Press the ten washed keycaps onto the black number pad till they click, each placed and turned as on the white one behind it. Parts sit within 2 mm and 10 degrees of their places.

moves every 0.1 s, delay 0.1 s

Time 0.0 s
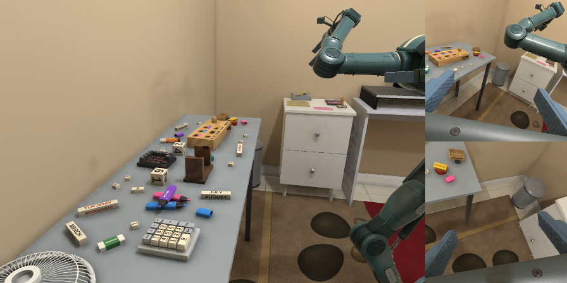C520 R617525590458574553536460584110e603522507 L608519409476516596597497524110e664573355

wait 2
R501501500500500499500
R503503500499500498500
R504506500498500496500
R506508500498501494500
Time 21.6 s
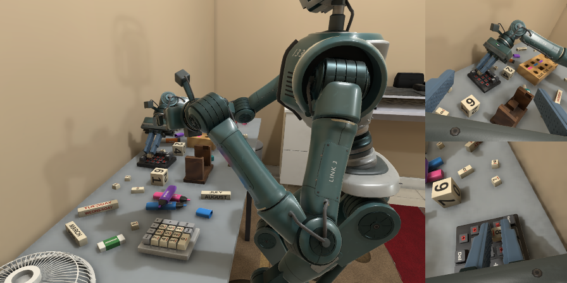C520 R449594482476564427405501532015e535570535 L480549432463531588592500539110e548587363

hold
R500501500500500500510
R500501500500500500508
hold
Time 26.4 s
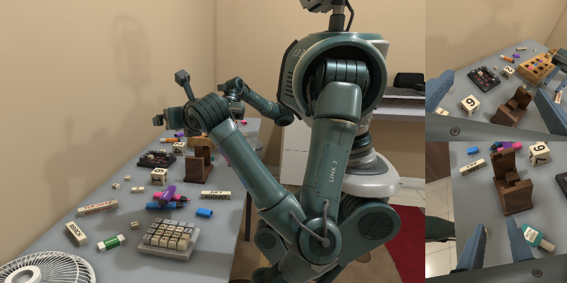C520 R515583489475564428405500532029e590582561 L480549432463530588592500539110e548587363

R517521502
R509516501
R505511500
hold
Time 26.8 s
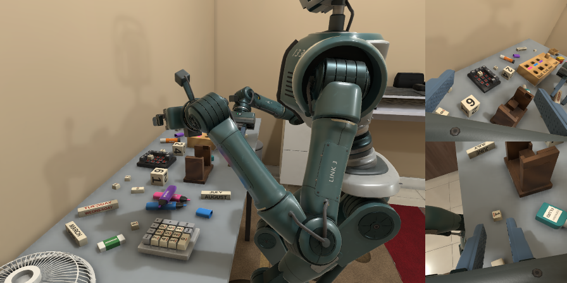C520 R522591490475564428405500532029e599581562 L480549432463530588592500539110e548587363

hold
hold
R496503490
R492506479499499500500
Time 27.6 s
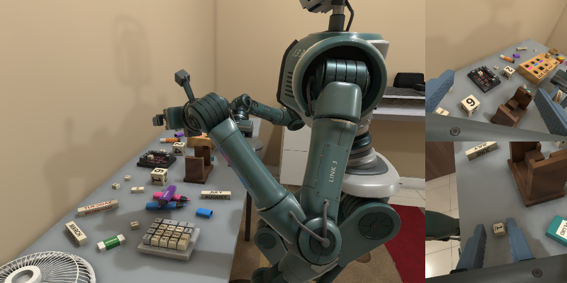C520 R518597479477564427404500530029e592587554 L480549432463531588592500539110e548587363

R499510496e503504493
R500507499
hold
hold
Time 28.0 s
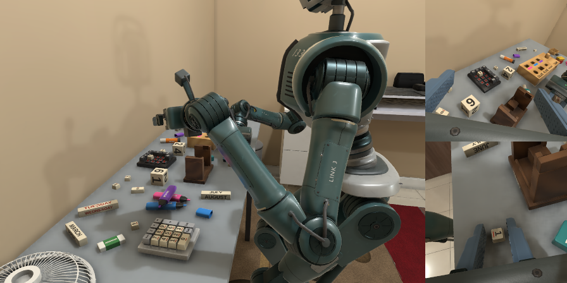C520 R518601478477564427405500530029e593588553 L480549432463531588592500539110e548587363

hold
R500501500500499500496
R501501500
hold
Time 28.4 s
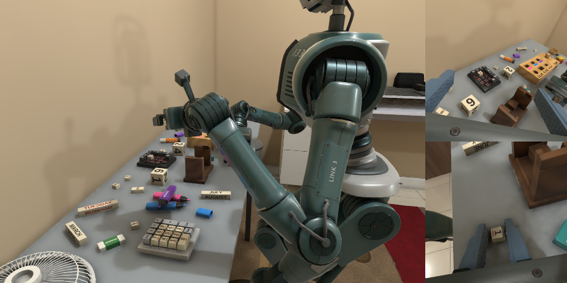C520 R518601478478564426404500529025e593588553 L480549432463531588592500539110e548587363

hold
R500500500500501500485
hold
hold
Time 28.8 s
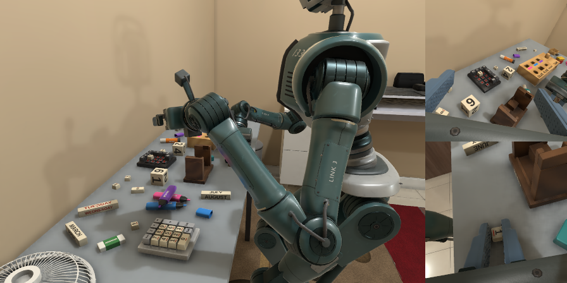C520 R518601478477564427405500530015e593588553 L480549432463530588592500539110e548587363

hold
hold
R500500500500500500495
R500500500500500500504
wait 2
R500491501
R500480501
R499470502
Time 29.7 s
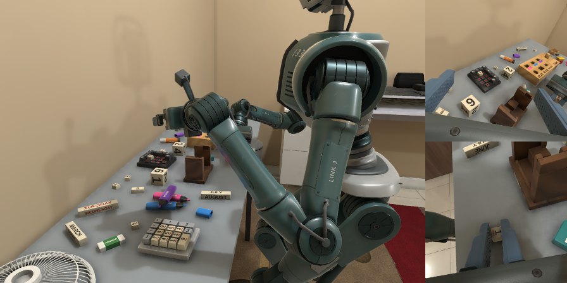C520 R518597478477564427405500530015e591588553 L480549432463531588592500539110e548587363

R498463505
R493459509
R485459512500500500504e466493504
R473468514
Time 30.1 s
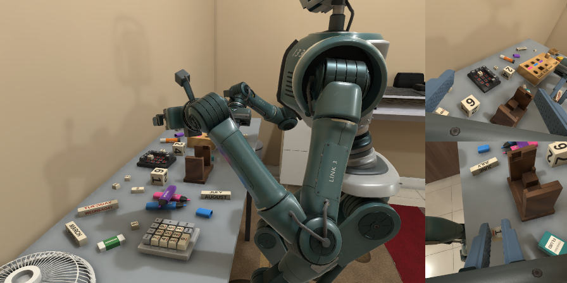C520 R514579482477564427405500530015e580585556 L480549432463530588592500539110e548587363

R463478514500501500504
R457487512
R454495510
R453501508
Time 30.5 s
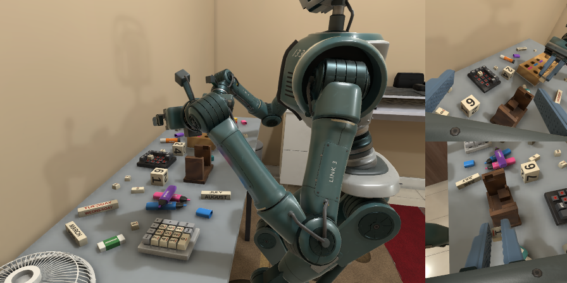C520 R496573487477564427405501530015e564580556 L480549432463531588592500539110e548587363

R453504506500501500500e472494487
R453509505
R454512504
R457516503500502501500
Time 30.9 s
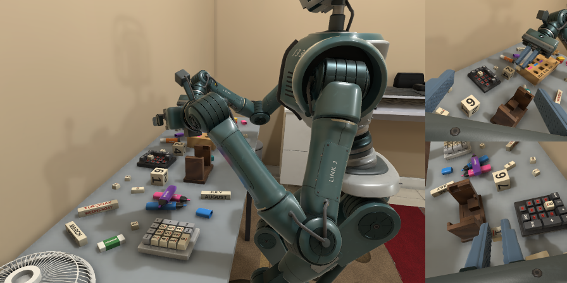C520 R476576490477564426405501531015e551577550 L480549432463531588592500539110e548587363

R462519501
R472519501
R482519501
R490515501
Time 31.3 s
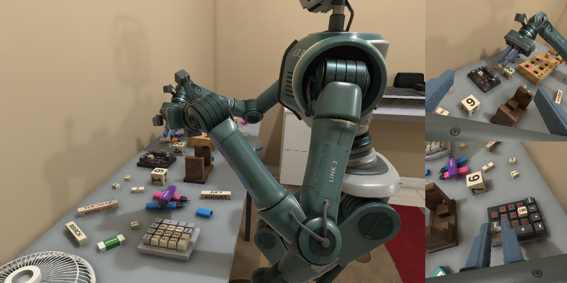C520 R463584491476564427405501532015e545575546 L480549432463531588592500539110e548587363

R495510500
R498505500
hold
hold
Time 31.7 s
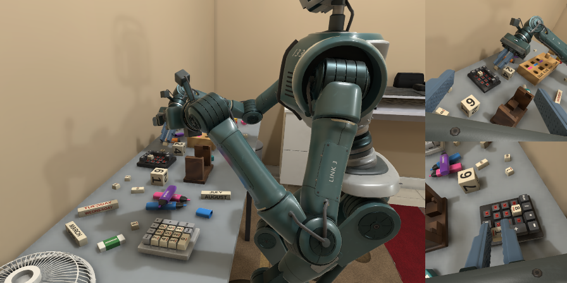C520 R461586491475564427405500532015e545575545 L480549432463531588592500539110e548587363

hold
R498501493
R495502484
R492504475e491502482
R491506470
R492507472
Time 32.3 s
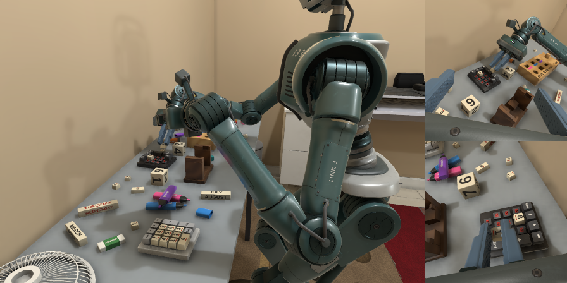C520 R459588483476564427405501532015e541575539 L480549432463531588592500539110e548587363

R494508480
R496509488
R498509493
R499507497
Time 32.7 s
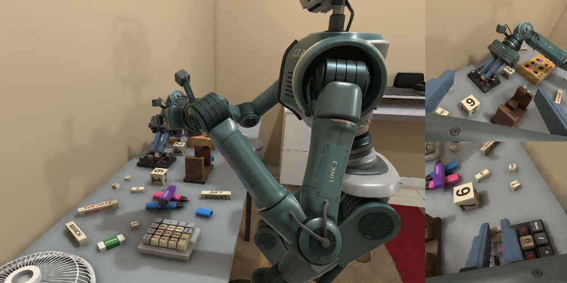C520 R456592475476564427405501532015e539576535 L480549432463531588592500539110e548587363

R500505499
R500503500
R500502500
hold
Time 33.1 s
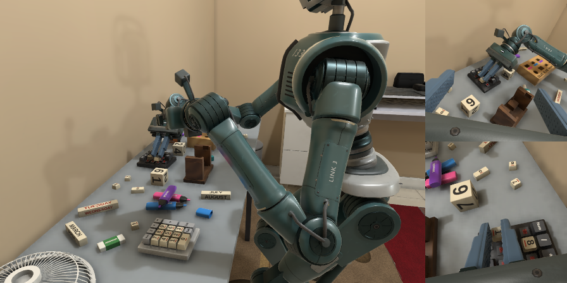C520 R456594474475564427405500532015e540576534 L480549432463531588592500539110e548587363

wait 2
R500501501
R501502501
hold
R500500500500500500510
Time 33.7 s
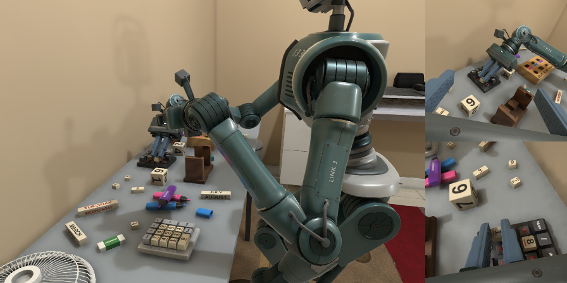C520 R456595474475564427405501532015e540576534 L480549432463531588592500539110e548587363

R500500500500500500508
hold
hold
hold
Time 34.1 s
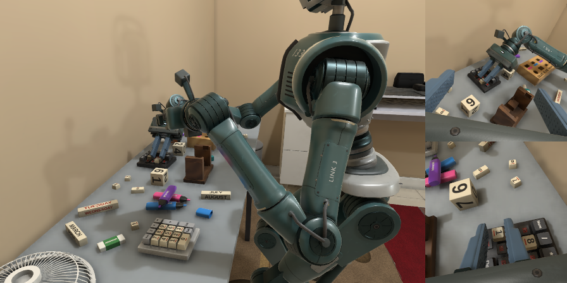C520 R456594474475564427405500532023e540576534 L480549432463531588592500539110e548587363

R500498500
R500497500
R500497500
R500497500
hold
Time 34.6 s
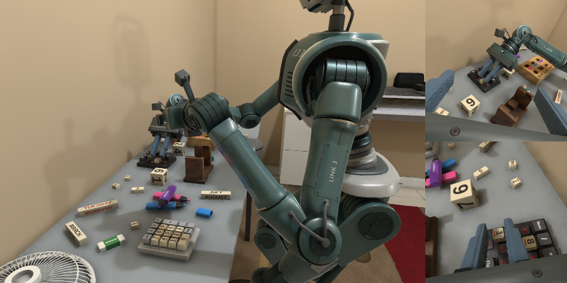C520 R456593474475564427405501532023e540576535 L480549432463531588592500539110e548587363

hold
hold
R499500500500500500477
R499501499
R500501499
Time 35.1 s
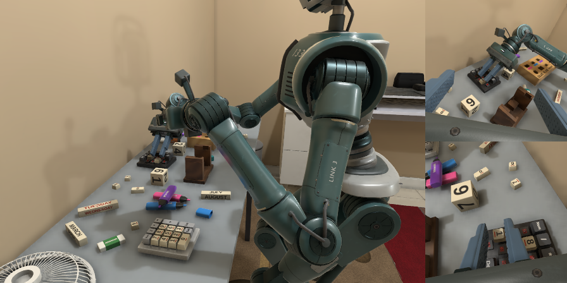C520 R456593474475564427405501532015e540576535 L480549432463531588592500539110e548587363

hold
hold
hold
hold
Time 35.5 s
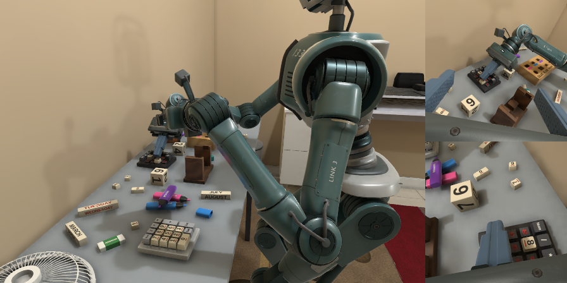C520 R456593474475564427405501532000e540576535 L480549432463531588592500539110e548587363

R500502500
R500505500
R500508500
R500510500
R501514500
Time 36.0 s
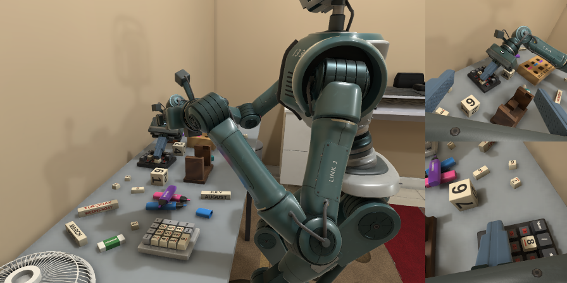C520 R456595474475563427405500532000e540576534 L480549432463530588592500539110e548587363

R501516501
hold
hold
hold
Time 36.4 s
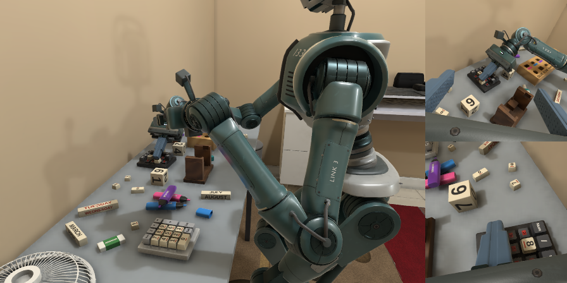C520 R456595474474561426405499532000e540577534 L480549432463530588592500539110e548587363

R502517502
R502518502
hold
hold
R502508502
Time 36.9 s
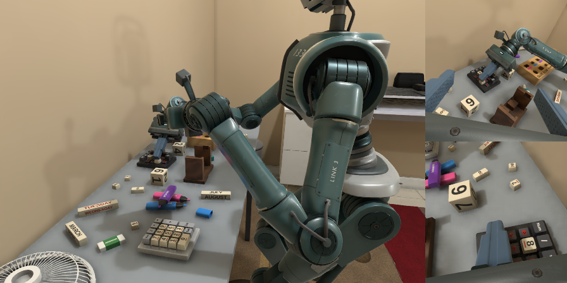C520 R456595474474561425405499532000e541577534 L480549432463530588592500539110e548587363

R502498502503500497529 L498499500500500500460
R501487502 L497491497500500500460
R501476504e495494502 L497480492499499500460
R503470514501502500500 L495471486498496499460
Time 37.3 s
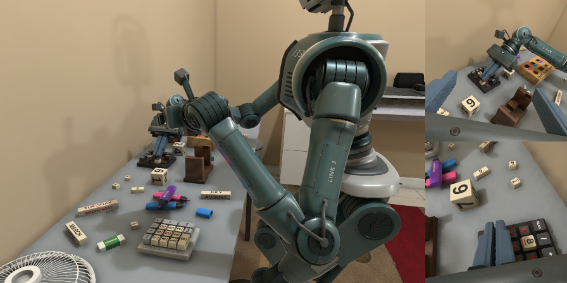C520 R456591475476563427405501532012e539575535 L479547431463531588592500539094e544585361

R505468525501505500500 L492467482497492498460
R508472537500508500500 L491474480494488497460
R510478545500509500500 L491485480492486495460
R511485550500510500500e520501527 L492494482491486494466
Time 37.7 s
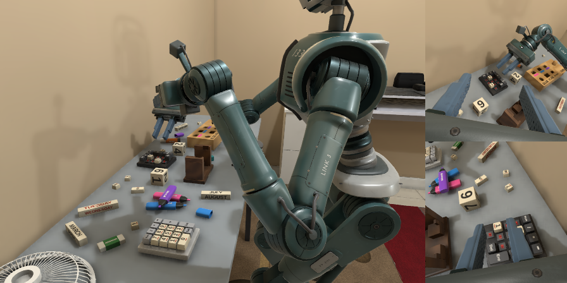C520 R459578488469564430409500541029e544573546 L476534423452538579586500552058e535574352

R510489551500510500500e522501525 L493500484491486493500
R510492552500509500500e523499525 L494503486491486492500
R511493553500509500500e524498525 L495505487491486492500
R511495553500510499500e524498523 L495508488491486492500
